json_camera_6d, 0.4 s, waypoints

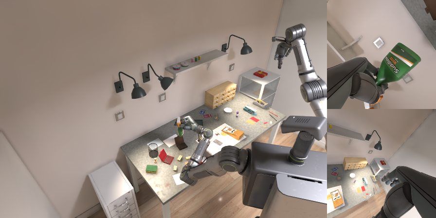R 733 -300 1332, 6 81 58, 29 -57 77, 114, tips 18 -13 147, 25 124 148, 5 125 149, -15 125 145, -33 123 122. L 97 118 1583, -99 1 -12, 10 69 -72, 0, tips 18 -58 143, 29 -63 148, 4 -57 146, -12 -51 66, -26 -50 60. Camera 2020, -6 -81 -59
{"right": {"position": [0.733, -0.300, 1.332], "rotation": [-0.955, -0.125, 0.269, 0.290, -0.573, 0.766], "gripper": 0.114, "thumb": [0.018, -0.013, 0.147], "index": [0.025, 0.124, 0.148], "middle": [0.005, 0.125, 0.149], "ring": [-0.015, 0.125, 0.145], "little": [-0.033, 0.123, 0.122]}, "left": {"position": [0.097, 0.118, 1.583], "rotation": [-0.079, 0.728, 0.681, 0.096, 0.686, -0.722], "gripper": 0.000, "thumb": [0.018, -0.058, 0.143], "index": [0.029, -0.063, 0.148], "middle": [0.004, -0.057, 0.146], "ring": [-0.012, -0.051, 0.066], "little": [-0.026, -0.050, 0.060]}}

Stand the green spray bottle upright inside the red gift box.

{"right": {"position": [0.733, -0.300, 1.331], "rotation": [-0.955, -0.126, 0.268, 0.290, -0.575, 0.765], "gripper": 0.114, "thumb": [0.018, -0.013, 0.147], "index": [0.025, 0.124, 0.148], "middle": [0.005, 0.125, 0.149], "ring": [-0.015, 0.125, 0.145], "little": [-0.033, 0.123, 0.122]}, "left": {"position": [0.198, 0.166, 1.550], "rotation": [-0.037, 0.701, 0.712, -0.198, 0.693, -0.693], "gripper": 0.001, "thumb": [0.022, -0.084, 0.129], "index": [0.022, -0.041, 0.136], "middle": [0.006, -0.047, 0.139], "ring": [-0.013, -0.051, 0.067], "little": [-0.026, -0.049, 0.061]}}
